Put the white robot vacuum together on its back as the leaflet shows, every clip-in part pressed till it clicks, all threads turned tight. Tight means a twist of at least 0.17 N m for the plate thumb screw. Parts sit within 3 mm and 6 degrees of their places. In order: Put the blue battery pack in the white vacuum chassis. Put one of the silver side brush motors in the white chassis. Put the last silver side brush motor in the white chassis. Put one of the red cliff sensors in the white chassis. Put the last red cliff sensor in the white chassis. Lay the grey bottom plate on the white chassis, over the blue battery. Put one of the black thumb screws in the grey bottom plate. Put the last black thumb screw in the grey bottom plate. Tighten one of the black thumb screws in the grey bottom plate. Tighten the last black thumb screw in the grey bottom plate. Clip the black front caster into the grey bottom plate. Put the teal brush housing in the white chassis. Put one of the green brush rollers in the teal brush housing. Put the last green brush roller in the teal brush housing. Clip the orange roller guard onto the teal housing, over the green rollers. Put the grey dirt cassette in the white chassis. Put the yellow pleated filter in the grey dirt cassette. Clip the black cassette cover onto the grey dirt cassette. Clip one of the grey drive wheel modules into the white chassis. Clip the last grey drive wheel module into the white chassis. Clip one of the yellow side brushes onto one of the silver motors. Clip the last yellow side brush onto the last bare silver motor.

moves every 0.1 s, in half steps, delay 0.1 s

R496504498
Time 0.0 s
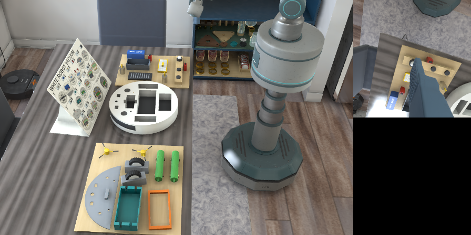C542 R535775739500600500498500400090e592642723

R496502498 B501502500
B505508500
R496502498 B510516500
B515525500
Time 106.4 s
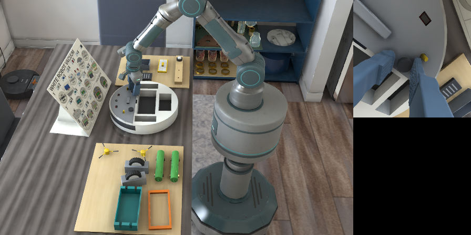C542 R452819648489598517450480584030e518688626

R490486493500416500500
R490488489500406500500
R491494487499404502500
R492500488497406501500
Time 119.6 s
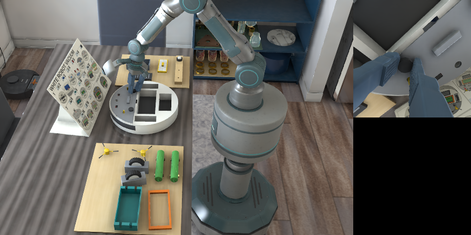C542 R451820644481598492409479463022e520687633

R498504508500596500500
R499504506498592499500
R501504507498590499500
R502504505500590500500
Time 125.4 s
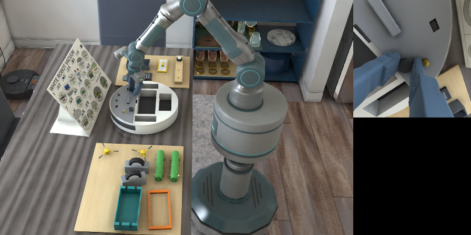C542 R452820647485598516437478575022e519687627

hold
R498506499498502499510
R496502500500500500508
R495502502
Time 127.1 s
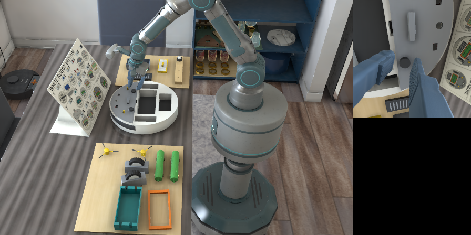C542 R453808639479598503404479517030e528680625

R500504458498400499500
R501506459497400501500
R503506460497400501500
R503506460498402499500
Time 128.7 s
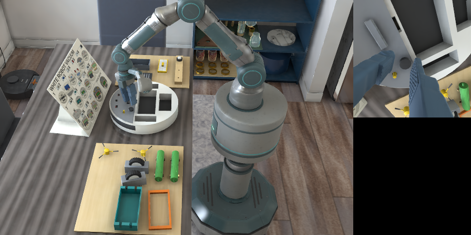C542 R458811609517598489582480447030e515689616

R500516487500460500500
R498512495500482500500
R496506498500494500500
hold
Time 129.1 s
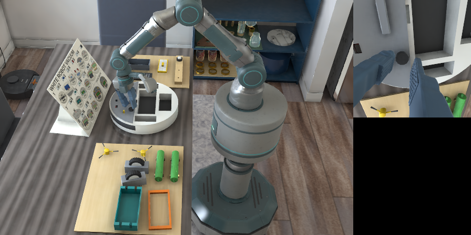C542 R458813607519598492591480464030e514691614

hold
R497514501
R497526501
R497530501
R497526501501500498497
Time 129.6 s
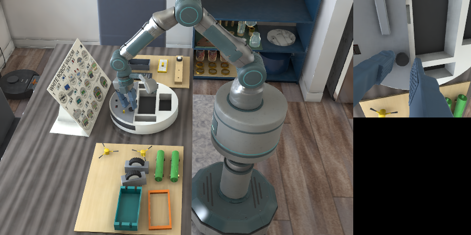C542 R458816608518598492591480464030e513692614

R498522499
R496520500
hold
R495506502
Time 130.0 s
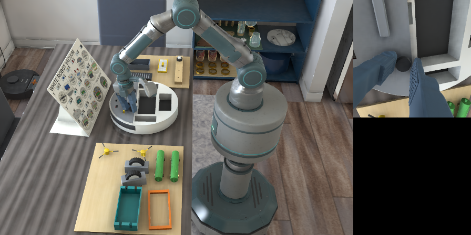C542 R458819608519598493591479464027e511694614

R496504500498500499485
hold
R498504499500500500500
hold
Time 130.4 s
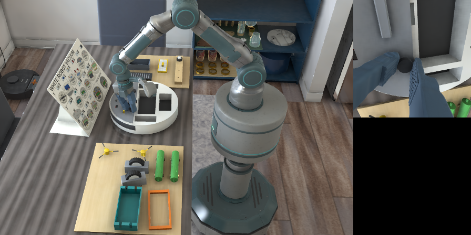C542 R457819608520598492591479464022e511694614

hold
hold
R497504497500528500500
R494504493500558500500
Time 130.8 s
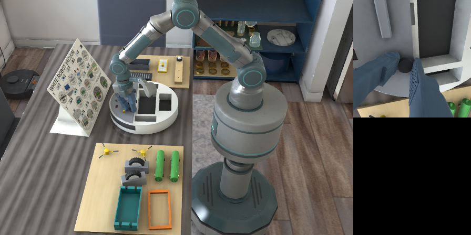C542 R457819608519598491589479459022e511694614

R493504492500588500500
R489504490500604500500
R488504492501614498500
R487504494501616498500
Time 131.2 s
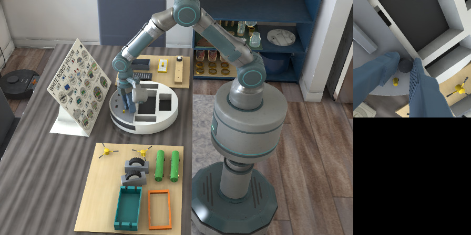C542 R456819606509598481543479412022e513692617

R486504496500618500500
R486504498500618500500
R487504500500618500500
R488504503501616498500
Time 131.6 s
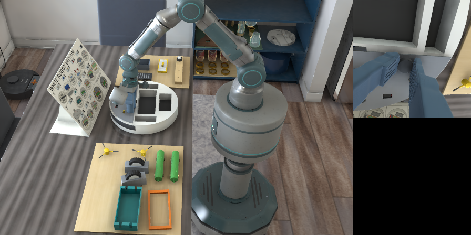C542 R453819606495598480475479406022e516689617

R489504506501612498500
R492504507501608498500
R494504508500602500500
R497504507500596500500
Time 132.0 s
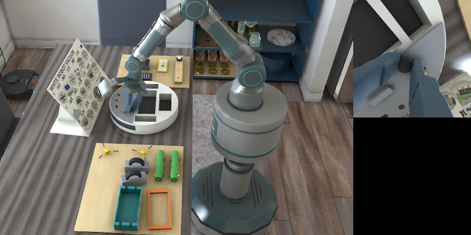C542 R451819608481598490412479458022e520685615

R497504507500592500500
R498504508501590498500
R501504507501590498500
R501504507500592500500
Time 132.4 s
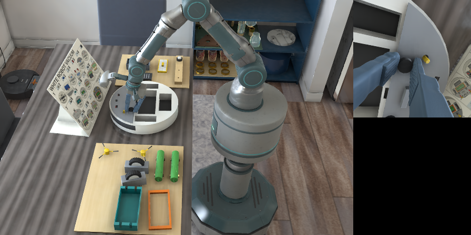C542 R451819610480598503404479518022e520685611

R503504508500594500500
R504504506500594500500
R505504504500584500500
R503504503500568500510
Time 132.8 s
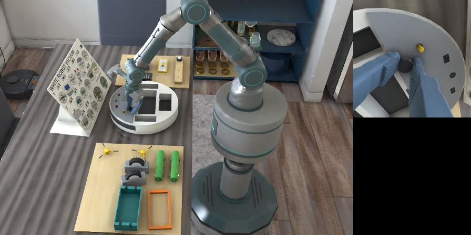C542 R452820612485598515433479571022e519686608

R502504501500538500508
hold
R499508497501502498500
hold
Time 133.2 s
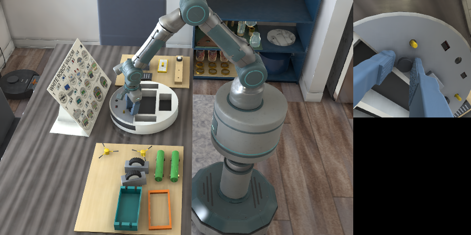C542 R453819612488598517446479582029e519687608

R496506500
R496502500498492499500
R492496498498468499500
R491490496500440500500
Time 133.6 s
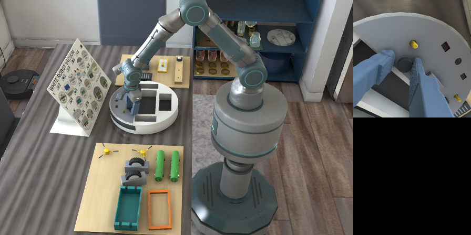C542 R452819612488598516443480580030e518687608

R490486493500416500500
R491488491500404500500
R492494490500402500500
R492498488499404502500
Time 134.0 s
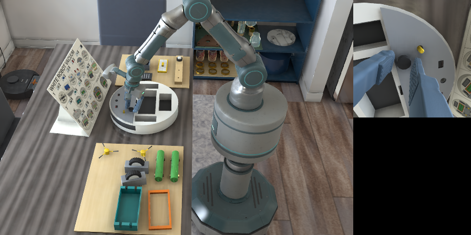C542 R451816610481598506406480527030e522684611

R494502489497406501500
R498504490498408499500
R501504487498406499500
R503502488498402499500
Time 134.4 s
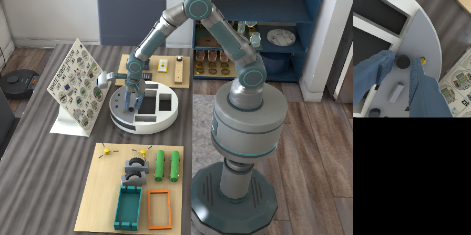C542 R451816608481598494406480472030e522684613

R503502488497396501500
R505502489497392501500
R509502491498388499500
R511502494498384499500
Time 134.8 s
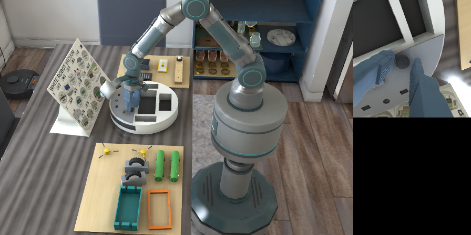C542 R453816606491598482457480412030e520686616

R512504497498382499500
R513506501498382499500
R512506503500384500500
R511512505500384500500
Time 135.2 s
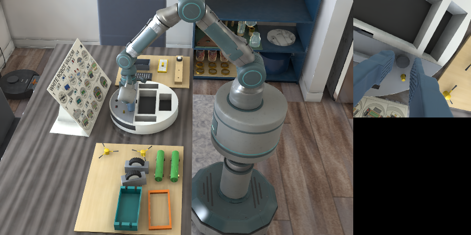C542 R456816605507598481535480409030e515689617

R509516509500384500497
R507520510501396498500
R502518510501416498500
R499514506501448498500
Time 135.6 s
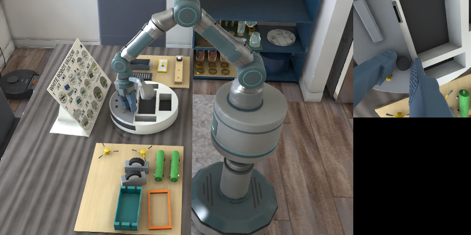C542 R458819607518598490587480455027e512693614

R497510505501476498485
hold
hold
R498506499
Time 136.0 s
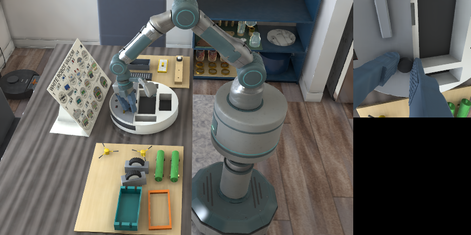C542 R458819608519598492591479465022e511694614

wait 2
R497504497500528500500
R494504493500558500500
R493504492501588498500
R489504490501606498500
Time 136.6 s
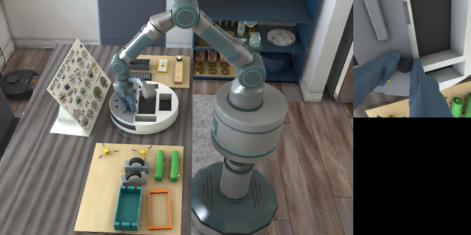C542 R457820607517598489583479449022e511694615

R488504492500616500500
R485504493500618500500
R486504498500616500500
R485504500500616500500
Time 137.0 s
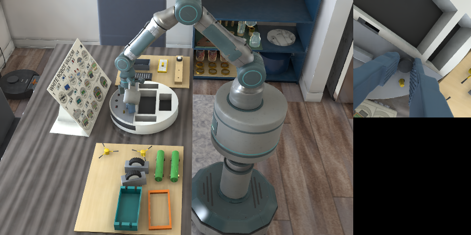C542 R455820606503598479514479403022e515690617

R486504502500616500500
R487504505500616500500
R489504506500614500500
R492504507500610500500
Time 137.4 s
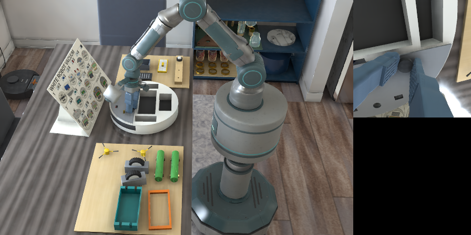C542 R453819606489598482448479417022e518687617

R494504508498600499500
R496506509498592499500
R497506507501588498500
R498506508501586498500
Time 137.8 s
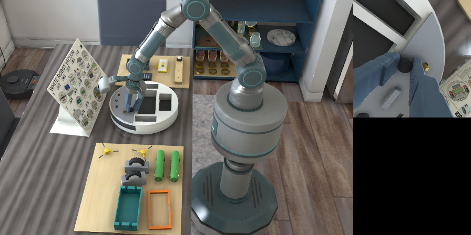C542 R451819608479598495405479479022e520685613

R500506509500586500500
R501506507500590500500
R503506508500594500500
R506504507500594500500
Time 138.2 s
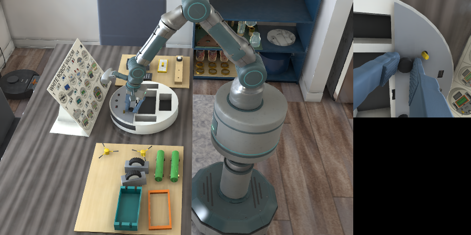C542 R451820610480598506407479530022e520685610

R506504507500586500500
R505504504501572498510
R502504501501544498508
R500504500
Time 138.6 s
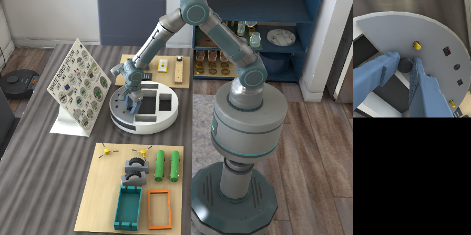C542 R453820612487598516440479577022e519687608

R498504499500502500500
hold
R497506501500500500500
R495504502499496497500
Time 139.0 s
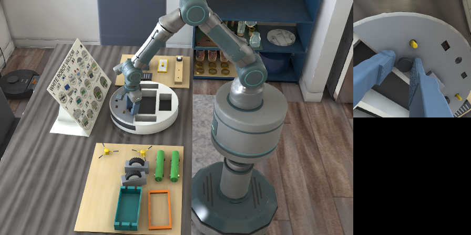C542 R453819612488598517447479582030e518687608

R494498499499474497500
R491494496500446500500
R490488493499420502500
R491486491500406500500
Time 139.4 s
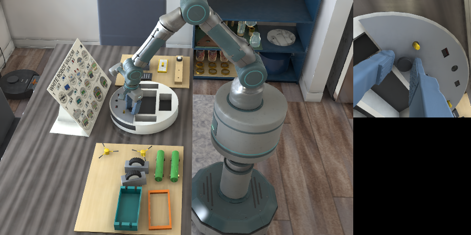C542 R452818611484598512423480561030e520685609

R492492490500402500500
R492498488499404502500
R494502489497406501500
R498502490498406499500
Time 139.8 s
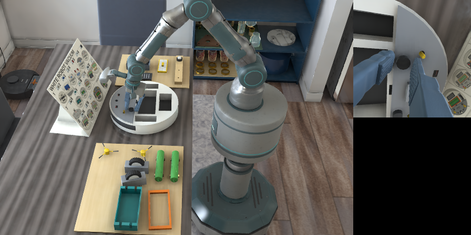C542 R451816609480598502402480508030e522684611

R499502488498406499500
R501502487497402501500
R503504488497398501500
R507504490498392499500
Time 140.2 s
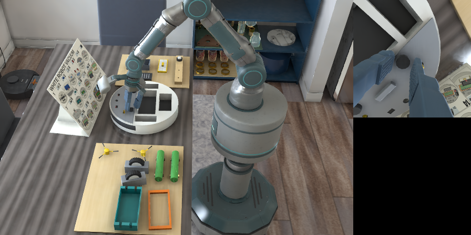C542 R452816607484598487424480438030e521684615

R509502491500388500500
R510502492498384499500
R513504495498384499500
R513504501498382499500
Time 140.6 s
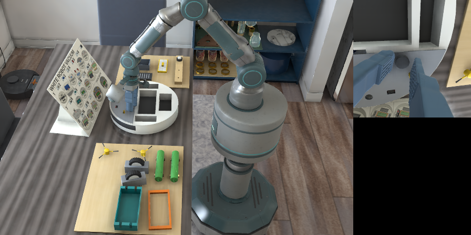C542 R454816605496598480481480404030e519686616

R512506503498382499500
R511510505500384500500
R510516507500384500500
R507518510501394498496
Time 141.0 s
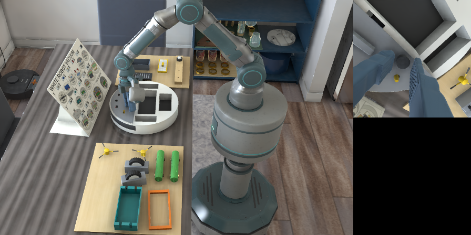C542 R457817606513598485565480427030e514691616

R502518510501410498500
R500516509501440498500
R497514505500472500500
R497512503500492500486
